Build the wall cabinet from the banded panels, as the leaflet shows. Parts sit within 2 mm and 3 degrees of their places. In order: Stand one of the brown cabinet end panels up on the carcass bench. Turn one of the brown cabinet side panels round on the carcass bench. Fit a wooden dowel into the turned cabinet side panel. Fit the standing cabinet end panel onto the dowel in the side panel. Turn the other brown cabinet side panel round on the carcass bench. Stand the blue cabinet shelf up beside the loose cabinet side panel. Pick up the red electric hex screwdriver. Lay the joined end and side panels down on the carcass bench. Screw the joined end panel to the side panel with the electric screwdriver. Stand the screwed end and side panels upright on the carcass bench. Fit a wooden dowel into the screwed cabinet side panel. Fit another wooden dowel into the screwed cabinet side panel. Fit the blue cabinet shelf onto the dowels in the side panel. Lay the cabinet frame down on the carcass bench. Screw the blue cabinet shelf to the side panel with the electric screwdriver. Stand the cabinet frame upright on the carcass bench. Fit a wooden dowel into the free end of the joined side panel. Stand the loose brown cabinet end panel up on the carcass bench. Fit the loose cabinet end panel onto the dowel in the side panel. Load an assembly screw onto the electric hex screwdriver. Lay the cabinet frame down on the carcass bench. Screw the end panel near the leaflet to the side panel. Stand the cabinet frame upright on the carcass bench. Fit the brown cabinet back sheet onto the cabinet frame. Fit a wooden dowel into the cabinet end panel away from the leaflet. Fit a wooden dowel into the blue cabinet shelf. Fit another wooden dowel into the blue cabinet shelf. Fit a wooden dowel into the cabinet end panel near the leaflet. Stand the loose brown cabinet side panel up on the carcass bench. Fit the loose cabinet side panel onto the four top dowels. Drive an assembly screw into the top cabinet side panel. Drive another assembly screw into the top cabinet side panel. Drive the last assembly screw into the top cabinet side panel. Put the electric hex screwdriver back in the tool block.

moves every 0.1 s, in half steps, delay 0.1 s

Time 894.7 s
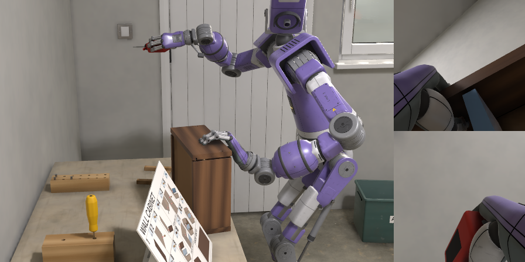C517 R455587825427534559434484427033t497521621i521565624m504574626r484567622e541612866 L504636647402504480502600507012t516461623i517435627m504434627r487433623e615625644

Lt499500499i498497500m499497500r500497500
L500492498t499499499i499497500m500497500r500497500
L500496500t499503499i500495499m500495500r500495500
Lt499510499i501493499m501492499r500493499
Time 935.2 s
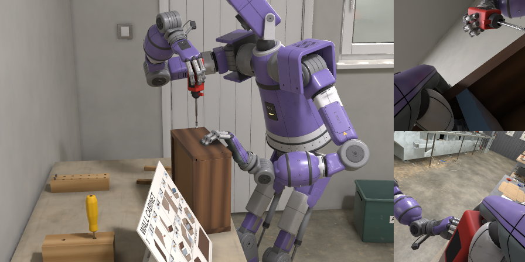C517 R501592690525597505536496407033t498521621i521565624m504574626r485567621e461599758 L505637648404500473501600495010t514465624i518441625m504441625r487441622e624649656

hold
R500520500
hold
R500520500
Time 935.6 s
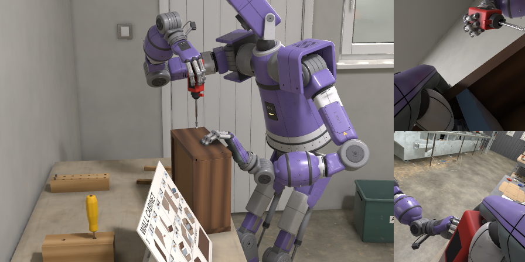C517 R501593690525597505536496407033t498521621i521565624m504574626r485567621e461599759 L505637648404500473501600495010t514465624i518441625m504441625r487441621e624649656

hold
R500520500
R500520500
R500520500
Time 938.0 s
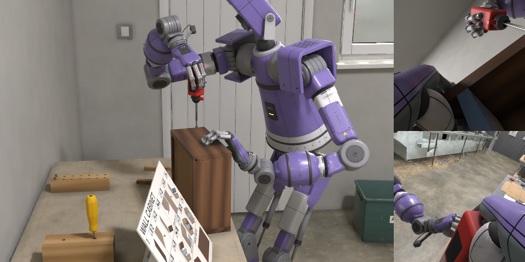C517 R501596690525597506538496407033t496521621i522565624m505574626r485568622e461601759 L505637648404499473501600496010t515465624i524440626m505441625r486441621e624649656

R498522500 Li497521491
hold
hold
R500520500 Lt504462481i495520492
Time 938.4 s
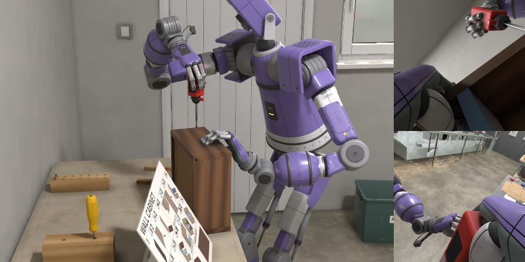C517 R501596690525597506538496407033t496521621i522564624m505574626r485568622e461602759 L505636648404499473501600496010t515466624i526441626m505441625r486442621e624649656

R500522500
hold
hold
R498520500
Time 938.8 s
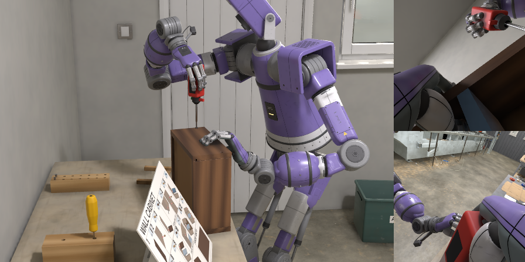C517 R501597690525597506538496408033t496521621i522564624m505574626r485568622e461602759 L505636648404499473501600496010t515466625i525441626m505441625r486442621e624649656

R498520500
R498520500 Li495521491r501506498
R498520500
R498522500
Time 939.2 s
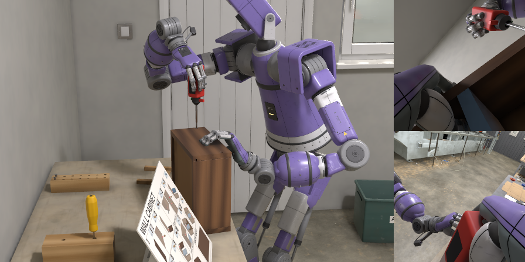C517 R501597690525597506538496408033t496521621i522564624m505574626r485568622e461602760 L505636648404499473500600496010t516466625i528441626m505441625r486442621e624649656

Lt504461480m500509496
hold
hold
hold
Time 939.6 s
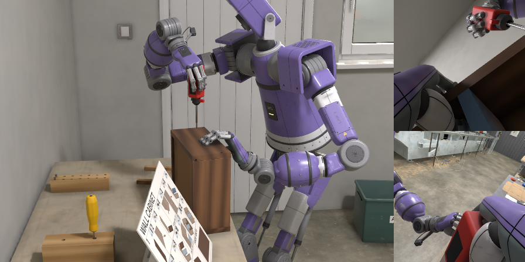C517 R501598690525597506538496408033t495521621i522564624m505574626r485568622e461603760 L505636648404499472500600496010t516466625i529442626m504442625r487442621e624649656

Lt504461480i491521490r501506498
R498516498500504498500
R498510498496496498500 Li490522489
R498502500494488498500
R500494500492482496500
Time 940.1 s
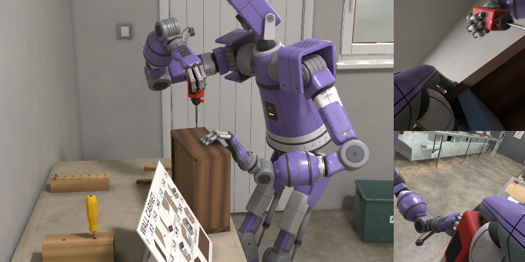C517 R501598690525597507542495410033t497521621i522564624m505573626r485567622e461603759 L505636648404499472500600496010t516466625i528442626m504442625r487442622e624649656

R502484498492482496500 Lt506461480r502507497
R504472498
R502468498t516551477m501482494r503495499
R500468500
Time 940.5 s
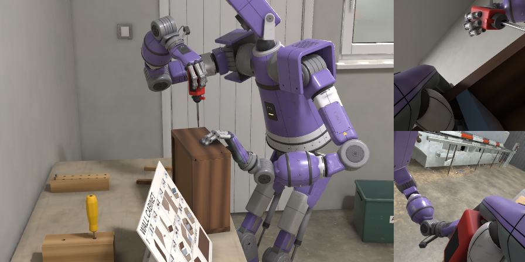C517 R501595690525597506553492415035t502520622i522566625m504573626r485565621e462602757 L505636648404499473501600495010t515466625i521441625m504442625r487442622e624649656

R500476500
Rt514550477r502495499
hold
hold
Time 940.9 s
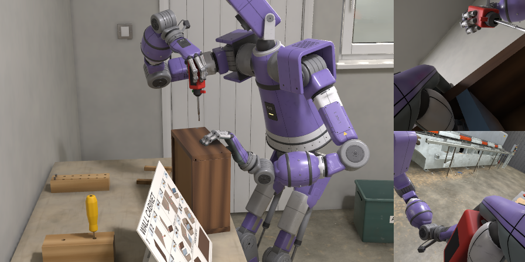C517 R501590690526596506552491415034t501521622i522566624m505573626r486566622e461600755 L505636648404499473501600495010t515466625i521441625m504442625r488442622e624649656

R500498500
Lt505469486i499517493m500507497r500505498
Rt513550478r503495499 Lt501489497i499506498m500502499r500502499
Lt500501500i500499500m500499500r500499500
Lt500501500m500499500
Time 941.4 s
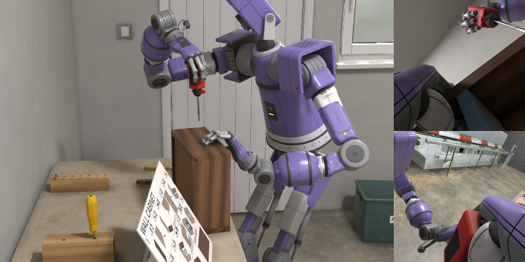C517 R501590690526596506552491415034t500521622i522566624m505573626r486566622e461600755 L505636648404499473501600495011t515467625i522441625m504441625r487442622e624649656

Lt500501500i500499500m500498500r500498500
Lt500502500i500498500m500498500r500498500
Rt513549478r503493498 Lt500506500i500495500m500494500r500494500
Lt500510499i500489499m500489500r500489500
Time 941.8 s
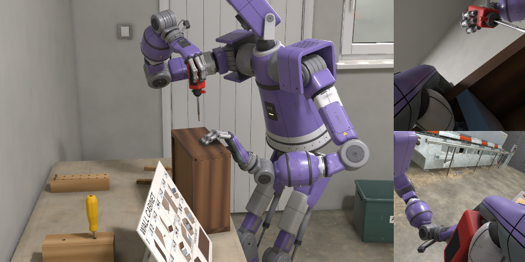C517 R501590690526596506552491415034t499521622i522566624m505573626r486567622e461600755 L505636648404500473501600496017t515470625i522438626m504438625r487439622e624649656

Lt500508499i499491500m500491500r500490500
Lm500495500
Rt513549479r503491497 Lt500501500i500499500
hold
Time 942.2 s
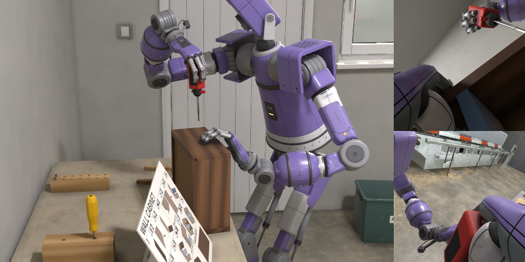C517 R501590690526596506552491415034t498521622i522566624m506573626r486567622e461600755 L505637648404500473501600496035t515478624i521428625m504428625r487428622e624649656

hold
hold
R498478500500496500500 L522500507
R492458500 L546500513
R474456497504508502500 L564500518e556470508
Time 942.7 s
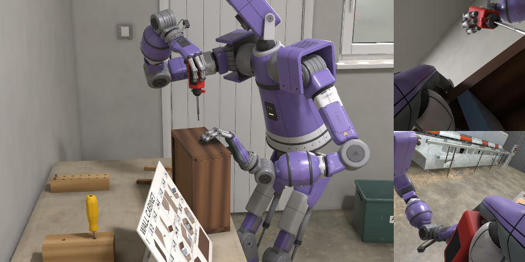C517 R501588690526596506553491416033t498521621i522566624m506573626r485567622e461598754 L507636649404500473501600496035t515478624i521429625m504428625r487428622e626648656

R452464493506522502500t512549479 L575502520
R436472490506530502500 L582508512500496500500
R432480490506532502500 L580518494502490500500
R430482490506534502500 L571536468504480498500
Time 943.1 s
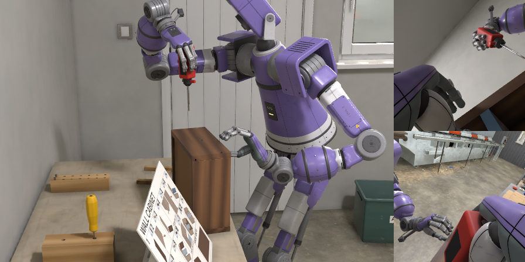C517 R491580688526596506542494409033t497521621i522565624m506573626r485567622e460591755 L523637652404500472501600496035t515478624i521429625m504428625r487428622e639639657

R432482490506534502500 L560550444506472496500e527490527
R434482492506534502500 L554554433506470496500e517502530
R434482492506534502500 L554556433508470496500
R432482490506534502500 L554558431508468496500
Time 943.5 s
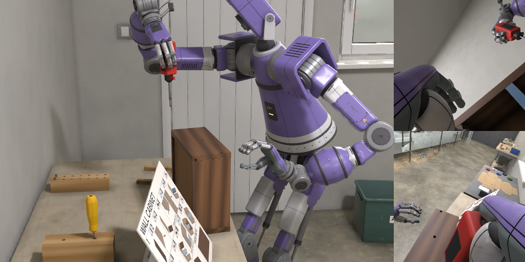C517 R476577686526596504517500401033t497521621i522565624m506573626r485567622e460585757 L537647641411504455504600500035t515478624i521429625m504428625r487428622e646635661

R432482490506534502500 L554558431506468496500
R434482490506532502500 L552556431506468496500
R440484490506530502500 L552554433508468496500
R452488493504526502500 L554556431508468496500e491520526
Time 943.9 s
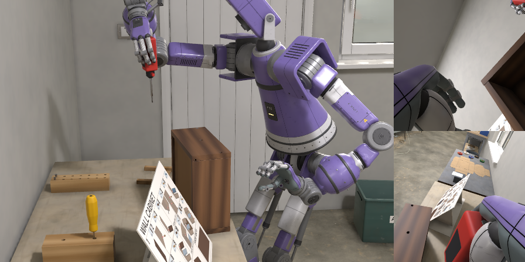C517 R461573684527596502491504400033t497521621i522565624m506573626r485567622e460579757 L549659626423509437506600507035t515478624i521429625m504428625r487428622e647637666

R466490495502518502500 L552554433508470496500e487522524
R482492498 L550554435508470496500e486522518
R496498498500502502500 L544548443506474496500e484522512
L533534457504480496500
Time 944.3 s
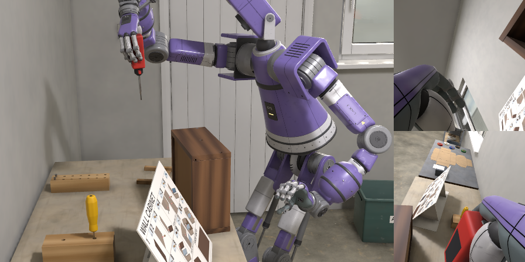C517 R453571683526596501478507403033t497521621i522565624m506573626r485567622e461575756 L561672610440515422506599514035t515478624i521429625m504428625r487428622e644641670

L523524471504486498500
L510512486
Rt512548479m499481493r503491498
R500498500
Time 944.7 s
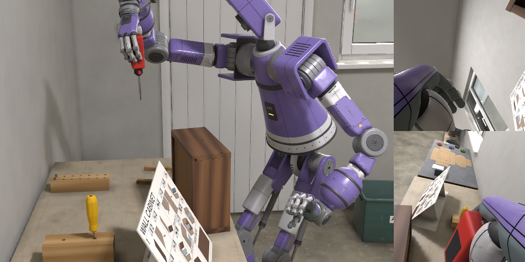C517 R453571683526597500477506403033t497521621i522565624m506573626r485567622e461575756 L567677603448517416506598517035t515478624i521429625m504428625r487428622e642644671

hold
B500500501
B504501510
B512503527
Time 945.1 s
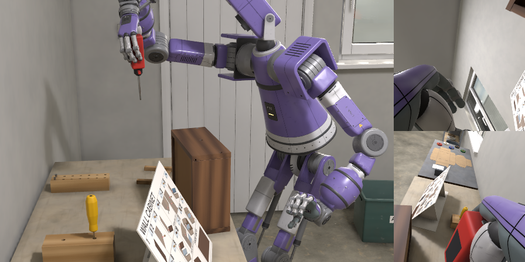C517 R453571683526597500478506403033t496522621i521565624m505573626r485567622e461575756 L567677603448518416506598517035t515478624i521429625m504428625r487428622e642644671

B520506544
R496502494502500500500 B525508555
R498500496 B527509560
L502502498500498500500 B525508556
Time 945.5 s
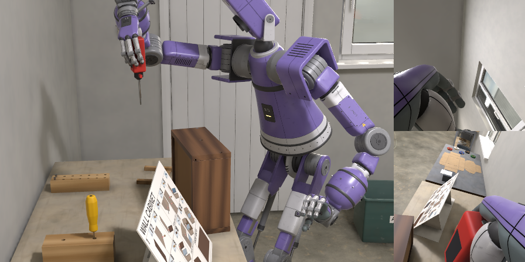C517 R456571662525597504489507401033t496522621i521565624m505573626r485567622e455575736 L579677597459518411504598518035t515478624i521429625m504428625r487428622e645644673

B520506546
L501498502 B514504532
B506502513
hold
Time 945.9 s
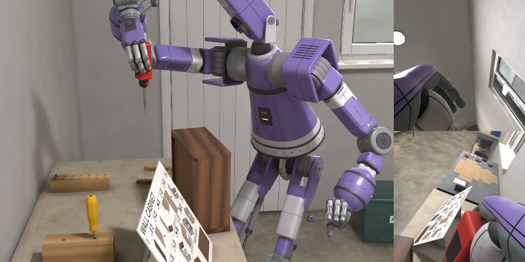C517 R463571637524597508504507400033t496522621i521565624m505573626r485567622e451575711 L594678590473518405501598518035t515478624i521429625m504428625r487428622e648644676

L501498504
hold
hold
hold
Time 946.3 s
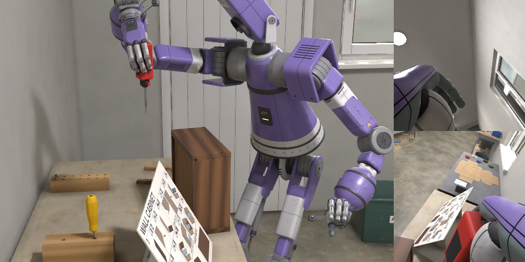C517 R463571638524597507504507400033t496522621i521565624m505573626r485567622e451575710 L594677591473518405501598518035t515478624i521429625m504428625r487428622e648644676

hold
hold
R487506509500510500500 L487482494509500497500
R473516519499520502500 L472462488519502493500
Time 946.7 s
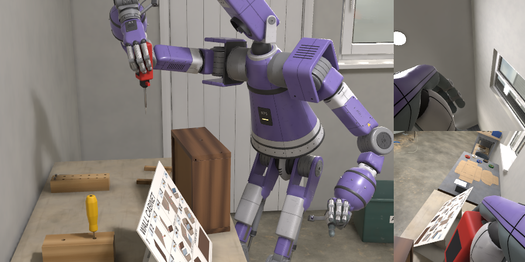C517 R463571638524597508504507400033t496522621i521565624m505573626r485567622e451575710 L594677591473518405501598518035t515478624i521429625m504428625r487428622e648644676

R462522528499528502500 L458444485526504489500
R457526533499534502500 L449434482531506486500
R453528532499536502500 L448430480533506487500
R453530532499538502500 L446426479533506487500e515478484
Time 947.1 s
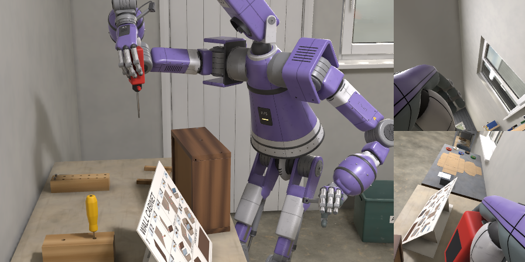C517 R456576643524597502483506402033t496522621i521565624m505573626r485567622e447580719 L586667587473537411509593536035t515478624i521429625m504428625r487428622e655637676

R455530532499536502500 L446428479531506486500e514472454
R454530534501536502500 L444428479533506487500e511456414
R455528532501536502500 L446432479533506487500e506438385
R453528530499536502500 L446436479536506486500e493422370
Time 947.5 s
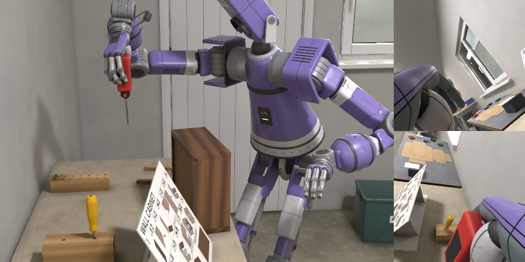C517 R445583650523597495456506410033t496522621i521565624m505573626r485567622e444585730 L573651583474561425520579558035t515478624i521429625m504428625r487428622e658630665

R453528532499536502500 L444434479536506486500e479410368
R455528532501534504500 L446436479533506487500e466402379
R460526528501530502500 L455444482531504488500e463420407
R468518522499526502500 L465452483526502489500e462474445
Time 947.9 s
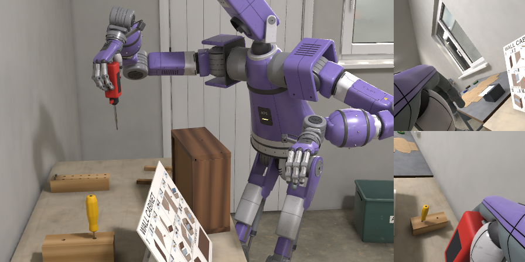C517 R434590656519598489433504426033t496522621i521565624m505573626r485567622e443588739 L561638579478580444530560574035t515478624i521429625m504428625r487428622e654611637

R472516523499524502500 L467454484524502490500e453522461
R470520524499526502500 L462452482524502490500e436546458
R463524524499528502500 L455448482526504491500e414552451
R461524526501530502500 L457448485525506493500e406540453
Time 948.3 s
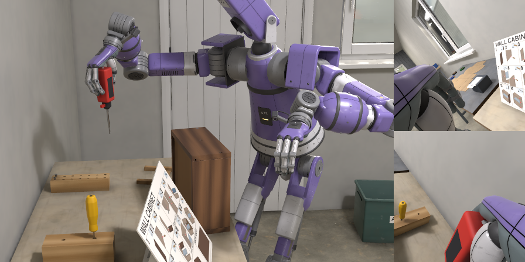C517 R428595661515598485420503440033t496522621i521565624m505573626r485567622e442590745 L554628576485591461535542584035t515478624i521429625m504428625r487428622e643612627

R458526529501534502500 L464458487521506494500
R457528533499536502500 L476470491512504495500
R454530534499536502500 L490484497505500497500
R455528532499536502500 L498496499
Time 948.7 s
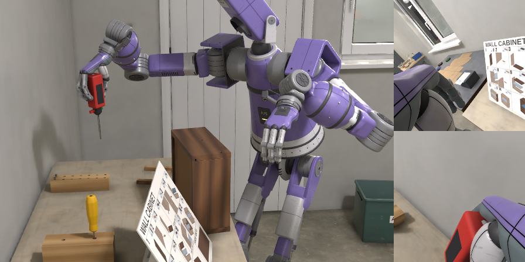C517 R418601667509598482407502463033t496522621i521565624m505573626r485567622e443592750 L546619574489597476541526587035t515478624i521429625m504428625r487428622e626617618

R457528531499536502500
R455528530501536502500
R455528532501538502500
R455530532499538504500e502502509
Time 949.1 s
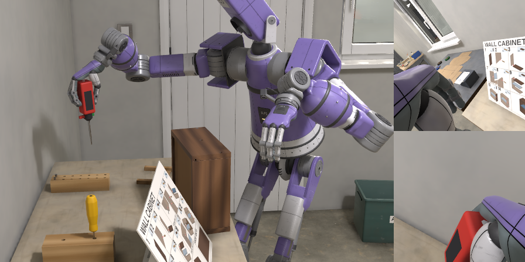C517 R407608674503598480401501489033t496522621i521565624m505573626r485567622e443594754 L546619574489597477540526588035t515478624i521429625m504428625r487428622e625617617

R455530530499536504500
R455528530499536502500
R455528530501536502500
R455528530501536502500
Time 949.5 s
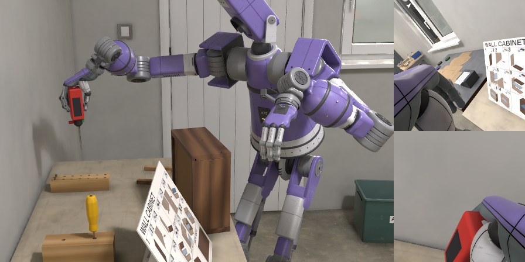C517 R397615681495598479402499518033t496522621i521565624m505573626r485567622e444596755 L546619574489597477540526588035t515478624i521429625m504428625r487428622e625616617

R455530532499538502500
R455530532499538502500
R455528530501536502500
R455528530501536502500
